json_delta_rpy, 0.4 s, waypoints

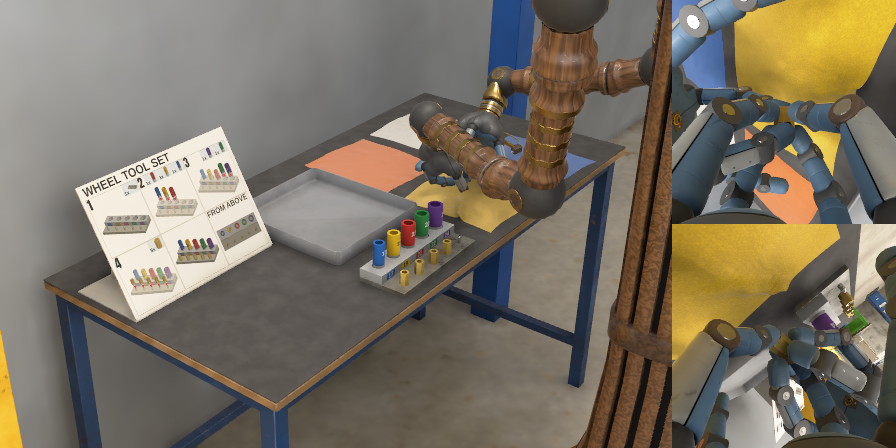R 564 -258 89, -8 76 -64, -7 64 76, 21, tips 0 -19 179, 116 0 177, 0 22 179, -116 0 177. L 563 -244 94, 7 -64 -77, -76 46 -45, 19, tips 0 19 179, 19 0 179, 0 -19 179, -19 0 179. Base. Camera -614 1698 1166, 55 -69 -47, -78 -63 0

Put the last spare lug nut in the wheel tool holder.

{"right": {"position": {"x": -0.1, "y": 0.1, "z": 0.1}, "grip": 0.10, "index": {"index_x": -0.1, "index_y": 0.0, "index_z": 0.1}, "middle": {"middle_x": 0.1, "middle_y": 0.2, "middle_z": 0.2}, "ring": {"ring_x": 0.1, "ring_y": 0.0, "ring_z": 0.1}}, "left": {"position": {"x": 0.1, "y": 0.0, "z": 0.1}, "grip": 0.00, "thumb": {"thumb_x": 0.0, "thumb_y": -8.8, "thumb_z": -5.1}, "index": {"index_x": -15.4, "index_y": 0.1, "index_z": -8.4}, "middle": {"middle_x": 0.0, "middle_y": 12.8, "middle_z": -7.3}, "ring": {"ring_x": 14.7, "ring_y": 0.7, "ring_z": -8.8}}, "base": {"forward": -0.2, "left": -0.1, "turn_left": 0.0}}
